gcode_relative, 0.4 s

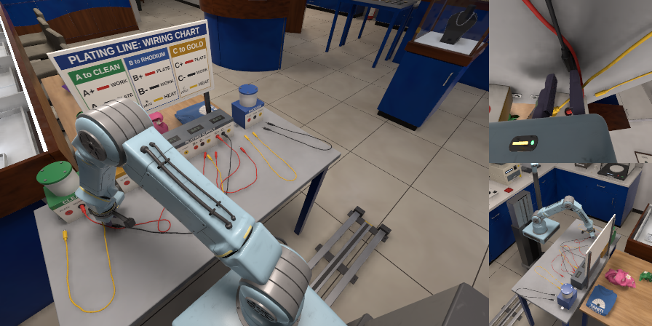R 587 241 28, 20 18 -96, -65 76 1, 22. Base. Camera 1 132 715, 52 -45 -73, -65 -76 0

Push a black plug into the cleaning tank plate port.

G91 G1 X-13.4 Y-3.2 Z-8.2
